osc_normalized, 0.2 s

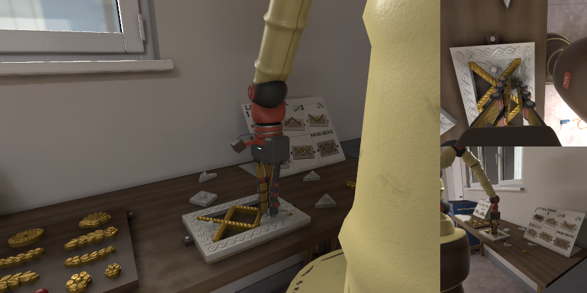R 404 -30 854, -5 0 -100, -100 -7 5, 11. Base. Camera -51 256 1160, 91 -32 -27, -35 -94 -5

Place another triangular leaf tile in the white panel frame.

[-0.004, -0.001, -0.034, -0.002, -0.026, 0.000, 1.00, 0.000, 0.000, 0.000]
